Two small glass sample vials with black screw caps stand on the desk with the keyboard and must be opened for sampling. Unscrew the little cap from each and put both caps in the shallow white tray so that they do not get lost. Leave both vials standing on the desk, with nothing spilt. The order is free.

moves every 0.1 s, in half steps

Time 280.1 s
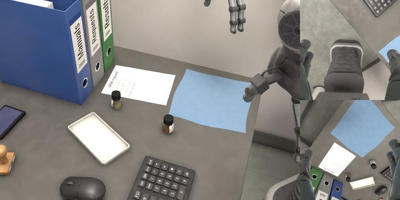C544 R551621461500600500542500409126t500425646i512574647m488574647e628563517 L556610350500600500458500591126t500575645i512426647m488426647e626568289

R503496499 L503498499t500499500i500501500m500501500
R498500492500502500500t500506500i500494500m500494500e478504502 L494508499500500504500t500494500i500506500m500506500
R490504481500508500500t500512500i500489500m500489500e457514508 L479526500497502510500t500488500i500512500m500512500
R483510470500512500500t500511500i500489500m500489500e446508502 L461546501495504518500t500489500i500511500m500511500
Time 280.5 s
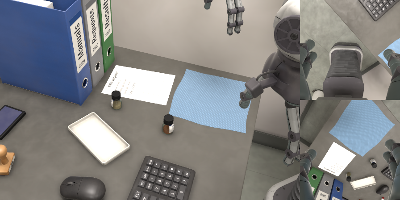C544 R550622458500600500538500408114t500434646i512565647m488565647e625565518 L553614350495600499459499591114t500566646i512435647m488435647e626569289

R476514461500514500500t500509499i500490499m500490499e442492488 L446562502493506524500t500490500i500511500m500511500
R473514455500518500500t500507500i500489500m500489500 L438572504493510528500t500493500i500511500m500511500
R468516447499522502500t500506500i500489500m500489500 L431580509492514535500t500495500i500511500m500511500
R465518444499522502500t500506500i500488500m500488500 L428582517492518539500t500495500i500511500m500511500
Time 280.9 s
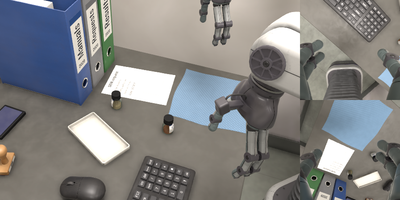C544 R543627448500600500525500403092t500443646i512552647m488552647e614561513 L537631352473596494467497594092t500557646i512448647m488448647e622573290

R464520443500522500500t500506500i500489500m500489500 L426582525494522543500t500494500i500511500m500511500
R464520443500522500500t500507500i500489500m500489500 L432576535496526544500t500492500i500504500m500504500
R464520443499522502500t500508500i500488500m500488500e431490459 L440568544496530544500t500491500i500504500m500504500
R465518444499522502500t500509500i500488500m500488500e430504465 L453556554499532543500t500491500i500503500m500503500
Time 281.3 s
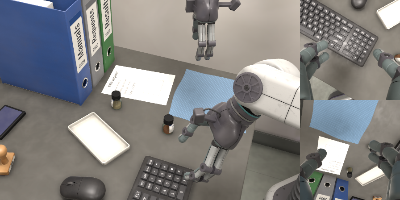C544 R534632435500600501508501400070t500451646i512538647m488538647e601556504 L522647360444583499489493599076t500548646i512456647m488456647e617580291

R464520445499522502500t500509500i500488500m500488500e428508464 L462548563500534541500t500500499i500504500m500504500e479522516
R465520444499522502500t500509500i500495500m500495500e434506458 L474540566502534538500t500490499i500513499m500513499e481520517
R464518443499522502500t500509500i500495500m500495500e433508455 L483534575503538539500t500499500i500501500m500501500
R465518444499522502500t500512500i500496500m500496500e438508451 L497528579505538535500t500496500i500501500m500501500
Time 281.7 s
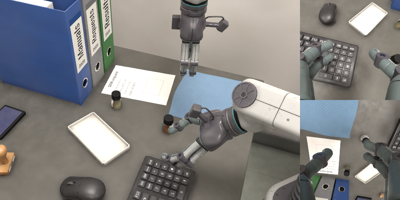C544 R525637423500600501492501400051t500462646i512530647m488530647e587557495 L516656376425564518517493598063t500543646i512462647m488462647e613584295

R465518444499522502500t500505500i500499500m500499500e440512452 L508520583506538533500t500501500i500495500m500495500
R468524447499524502500t500508498i500491498m500491498e443514450 L517518588506540533500
R470534455499524502500t500503500i500498500m500498500e450514454 L524514587506540533500i500497500m500497500
R479538468499520502500t500506499i500496499m500496499e456522468 L532512582506538531500
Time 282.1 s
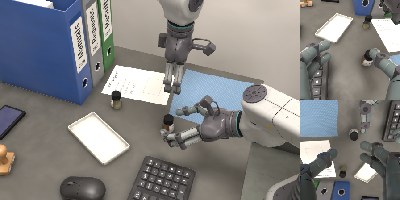C544 R518644412500600501474501403038t500470645i512525646m488525646e576559485 L519660396422544544547496588067t500543646i512459647m488459647e610593296

R490538481499518502500t500513497i500492498m500492498e466524483 L533508572506534526500e489586487
R499534493500514500500t500501500i500502500m500502500 L524516555505524519500e491592488
R502526497500510500500i500504501m500504501 L509526533503512511500e492576498
R503516499499506502500 L500524512e494544506
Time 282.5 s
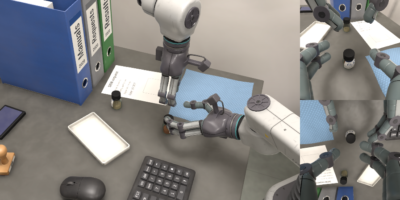C544 R517651411500600501465501406035t500473645i512525646m488525646e572563483 L523665406425534556560500580068t500543645i512458647m488458647e607610294

Le497518505
L503498499
L503498499
hold
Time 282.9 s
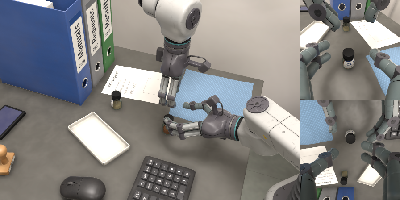C544 R517652411499600500464500407037t500472645i512526647m488526647e572563483 L522665407424534556560500580068t500543645i512458647m488458647e607612295

hold
L503496499
R504492500 L505494498
hold
hold
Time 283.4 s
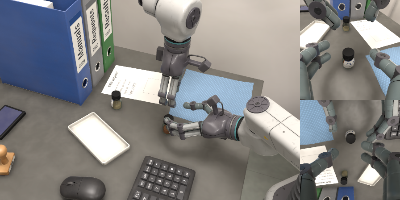C544 R517651411499600500464500407037t500472645i512526647m488526647e572563484 L523665407425534556560500580068t500543645i512458647m488458647e607612294

L501496498
hold
R503498499 L500500500t500497500i500503500m500503500
R504504498 L496512502t500495500i500505500m500505500e498528503
R504510498 L490528506t500495500e498550508
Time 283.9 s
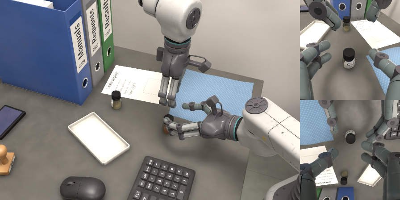C544 R517652411499600500464500407037t500472645i512526647m488526647e572563483 L522666407424534556560500580063t500541646i512460647m488460647e607614295

R501516498501500498500 L486542508t500495500i500505500m500505500e498562512
R501516498 L485542510t500495500i500505500m500505500e498564515
R503520499 L487542511t500495500i500505500m500505500e501564514
R503518499 L489534507500500500500t500495500i500505500m500505500e504554514
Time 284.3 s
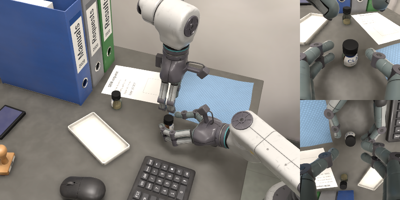C544 R517656410500600500464500407037t500472645i512527647m488527647e570564482 L518676409425534556560500580052t500535646i512466647m488466647e607627297

R503520499 L494526506t500495500i500505500m500505500e505542512
R503520499 L498516503t500495500i500505500m500505500e503528511
R501520498 L501506503t500495500i500505500m500505500e501514507
R501520498 L502500501t500495500i500505500m500505500e500504504
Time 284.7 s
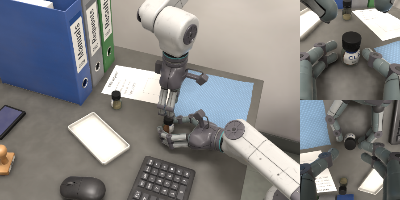C544 R517661410500600500465500407037t500472645i512527647m488527647e568565481 L517681410425534556560500580040t500529646i512471647m488471647e608634299

R503522499 Lt500495500i500505500m500505500e498500503
R503520499 Lt500495500i500505500m500505500
R503520499 Lt500495500i500505500m500505500
R501518498 Lt500495500i500506500m500506500
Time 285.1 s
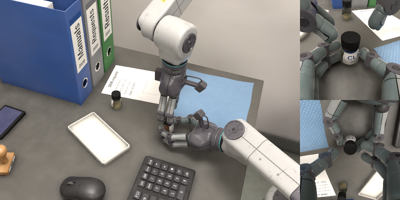C544 R517667410500600500465500406037t500472645i512527647m488527647e567567480 L517681410425534556560500580029t500523646i512477647m488477647e608634299

R503516499 Lt500499500i500505500m500501500
R503514499 Li500506500
R503510499 Lt500491497i500505498m500507498
R503508499 Lt500479492i500513495m500516495
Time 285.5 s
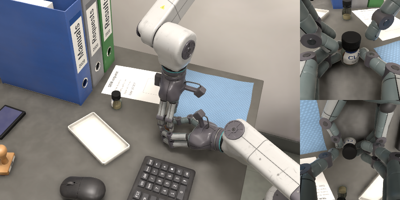C544 R517670410500600500465500406037t500472645i512527647m488527647e565568479 L517681410425534556560500580026t500523646i512481647m488478647e608634299

R503504499 Lt500469485i500520491m500523491
R503502499 Lt500469484i500522490m500525490
Lt500470485
hold
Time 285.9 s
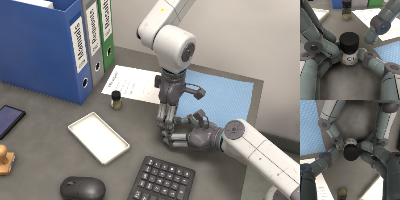C544 R517672410500600500465500407037t500472645i512527647m488526647e565568479 L517681410425534556560500580022t500520645i512482646m488479647e608634299

hold
Rt500503500i500497500m500497500
Rt500504500i500495500m500495500
Rt500504500
R504496498t500504500i500495500m500495500
Rt500504500i500495500m500495500
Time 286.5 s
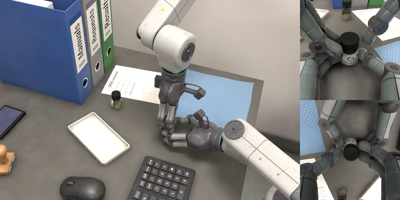C544 R517672410500600500464500407028t500476645i512522647m488522647e565568479 L517681410425534556560500580022t500520645i512482646m488479647e608634299

Rt500504500i500495500m500495500
Rt500504500i500495500m500495500
Rt500504500i500495500m500500499
R502496501t500499500i500495500m500501500
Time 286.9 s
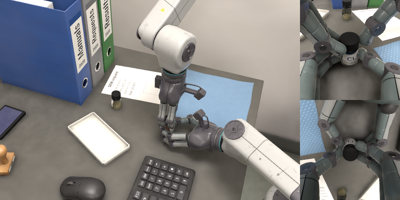C544 R517672410500600500465500406020t500480645i512516647m488519647e565568479 L517681410425534556560500580022t500520645i512482646m488479647e608634299

R502496501500498500500i500495500
R500498500500490500500t500506498i500496498m500494498
R503500499500482500500t500518493i500488494m500486495
R502500501500472500500t500519493i500487494m500485495
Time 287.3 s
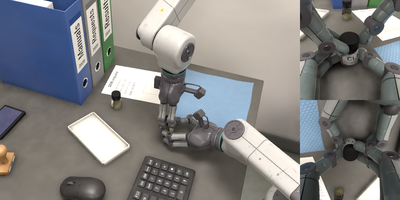C544 R517672410500600500471500404017t500481645i512513646m488518646e565569479 L517681410425534556560500580022t500520645i512482646m488479647e608634299

R502500501500466500500t500520492i500486494m500485495
R502498501499462502500t500520491i500486494m500483494
R502498501499460502500t500522489i500484493m500481493
R502498501500460500500t500525487i500482492m500478491
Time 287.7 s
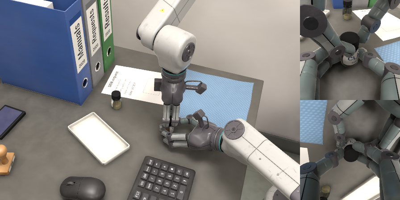C544 R517672410500600500498500400015t500483645i512512645m488518646e564570481 L517681410424534556559500580022t500520645i512482646m488479646e608634299

R502498501500462500500t500527486i500480491m500477490
R502498501500462500500e489520503
R503498499500460500500
R500498500500458500500i500479490
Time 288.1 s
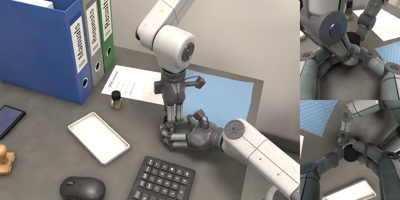C544 R517672410500600500526500403015t500483644i512513646m488517646e563573483 L517681410424534555559500581022t500521645i512483645m488480646e608634299

R500498500500460500500
R500498500500460500500
R500498500500460500500
R500498500499460502500
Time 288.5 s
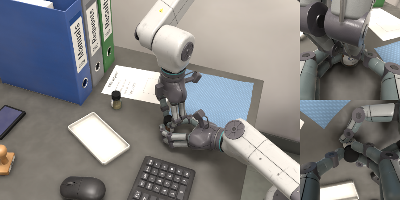C544 R517672411501600500553499415014t500483644i512510645m488518646e563575484 L517681410424534556559500581022t500520645i512482646m488480646e608634299

R500498500499464502500t500527486i500483493m500476490 L504496500500502500500
R501498498500478500500
hold
hold
